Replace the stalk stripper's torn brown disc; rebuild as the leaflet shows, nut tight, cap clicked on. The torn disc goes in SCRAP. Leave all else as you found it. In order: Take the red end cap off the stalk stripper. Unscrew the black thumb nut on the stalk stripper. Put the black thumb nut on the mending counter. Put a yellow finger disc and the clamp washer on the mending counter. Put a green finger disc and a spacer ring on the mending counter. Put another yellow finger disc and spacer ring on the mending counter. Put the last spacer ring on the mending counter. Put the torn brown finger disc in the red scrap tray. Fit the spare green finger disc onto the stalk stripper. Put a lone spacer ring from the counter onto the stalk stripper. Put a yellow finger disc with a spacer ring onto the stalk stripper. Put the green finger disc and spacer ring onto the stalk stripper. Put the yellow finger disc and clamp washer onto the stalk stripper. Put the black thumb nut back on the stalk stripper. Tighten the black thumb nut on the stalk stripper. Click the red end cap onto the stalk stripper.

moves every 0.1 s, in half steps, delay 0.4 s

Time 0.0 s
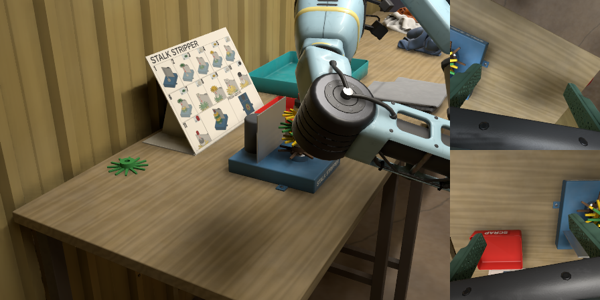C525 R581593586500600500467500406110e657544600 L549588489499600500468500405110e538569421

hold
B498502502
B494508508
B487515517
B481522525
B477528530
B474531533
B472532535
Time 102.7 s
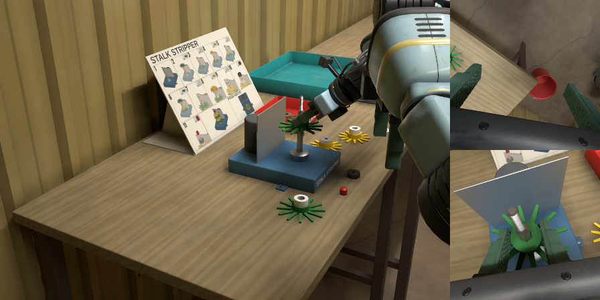C525 R543624549438565545558500581039e632558571 L562588434499600500489500401110e566569366

R502520501
R502510501
hold
hold
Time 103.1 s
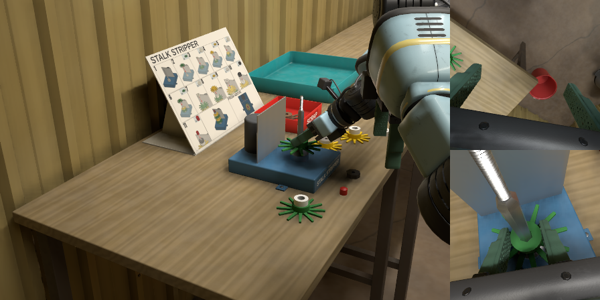C525 R543636549438564545558500581039e626563571 L562588434499600500489500401110e566569366

R502502501
R502500501500500498515
R502500501500500498510
hold
hold
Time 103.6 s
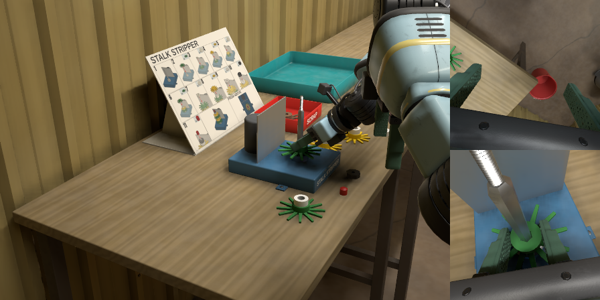C525 R543638549437564545558500581039e625564571 L563588434499600500489500401110e566569365

R500498500500500500513
R500486500
R500468500
R498438500500502500500
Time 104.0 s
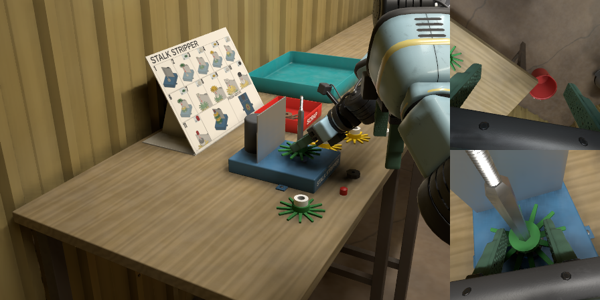C525 R544638549438565545558500581049e626563571 L563588434499600500489500401110e566569365

R499414502
R498396509500502500500e544470501
R500390515500502500500
R503392522500504500497
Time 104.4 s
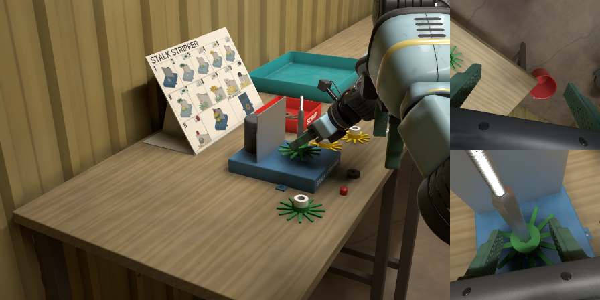C525 R544635549438565545558500581062e627562571 L562588434499600500489500401110e566569365

R508394533
R522404546500504500500
R538420561e566526527
R555454573500504500500e574562541
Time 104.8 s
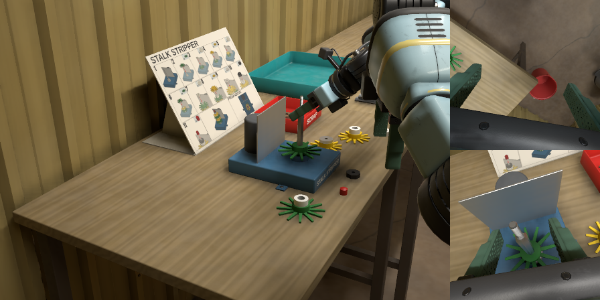C525 R544614551439565545559500581062e636555571 L563588434499600500489500401110e566569365

R569484578500504500497
R568510567
R561524555502504500500
R555532546
